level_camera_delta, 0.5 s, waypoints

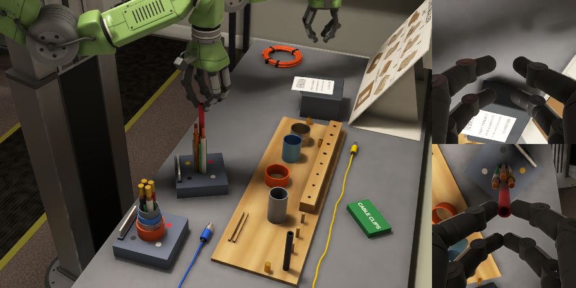R -21 609 955, 0 100 0, -78 0 62, 9, tips 18 -12 147, 18 13 146, -18 5 146, -18 -8 146. L 310 668 1409, 0 100 -1, 100 0 3, 15, tips 18 16 147, 18 -15 147, -18 -15 147, -18 15 147. Base. Camera 1626, 0 61 79, 100 0 0

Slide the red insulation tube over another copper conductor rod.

R501561501501500499491t500503499i500496499m500496498r500505498 L500500500500500500501t500501499i500500500m500500500r500500500 B500500500
